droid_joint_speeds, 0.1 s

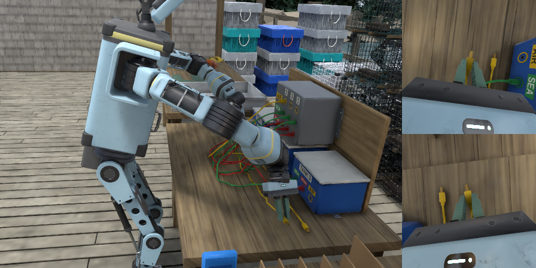R joints 90 46 -114 76 -121 71 -51, 505 -461 47, 5 -50 -87, -99 -13 1, 14. L joints 89 37 -107 84 -121 85 -37, 501 338 71, 5 49 -87, 100 -7 1, 14. Torso joints 485. Base. Camera 72 -1358 738, 14 91 -38, 99 -14 3

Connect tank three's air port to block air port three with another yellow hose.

[0.21, 0.24, -0.07, 0.49, -0.21, -0.04, -0.35, 1.00, 0.35, 0.14, 0.04, 0.69, -0.07, 0.18, -0.30, 1.00, 0.000, 0.000, 0.000, 0.00]
